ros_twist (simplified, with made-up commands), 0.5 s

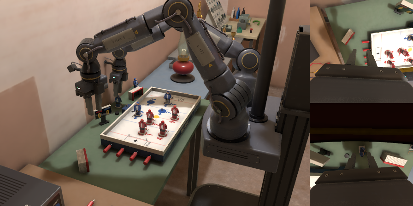R 638 -37 84, 11 1 -99, 8 -100 0, 34. L 516 344 210, 0 0 -100, -24 -97 0, 30. Base. Camera -45 1136 746, 34 -81 -47, -92 -38 0

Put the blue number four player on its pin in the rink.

right_twist: {linear: {x: 0.000, y: 0.001, z: -0.001}, angular: {x: 0.00, y: 0.00, z: 0.00}}
right_gripper: {position: 0.034}
left_twist: {linear: {x: 0.014, y: 0.118, z: -0.049}, angular: {x: 0.00, y: 0.01, z: 0.77}}
left_gripper: {position: 0.030}
cmd_vel: {linear: {x: 0.000, y: 0.000}, angular: {z: 0.000}}
